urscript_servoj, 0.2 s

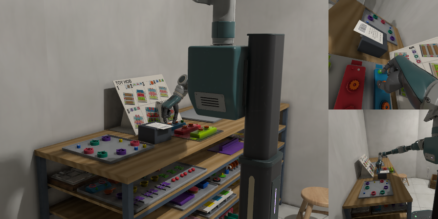R joints 62 62 -69 56 119 -72 -82, 557 -422 55, 0 1 -100, 42 91 1, 16, tips 15 26 124, 15 70 126, 6 44 74, -10 40 66, -22 39 60. Torso joints 687. Base. Camera -500 1061 484, 58 -79 -20, -80 -59 0
servoj([1.0833, 1.0887, -1.2043, 0.9786, 2.0845, -1.2505, -1.4392])
rq_move(213)
set_thumb([0.015, 0.026, 0.124])
set_index([0.015, 0.070, 0.126])
set_middle([0.006, 0.044, 0.074])
set_ring([-0.010, 0.040, 0.066])
set_little([-0.022, 0.039, 0.060])
set_torso([0.687])
set_base([0.000, 0.000, 0.0000])

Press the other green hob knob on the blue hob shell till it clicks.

servoj([1.0979, 1.1046, -1.2029, 1.0134, 2.0664, -1.2553, -1.4077])
rq_move(211)
set_index([0.014, 0.072, 0.126])
set_little([-0.022, 0.039, 0.059])
set_base([0.000, 0.000, 0.0005])
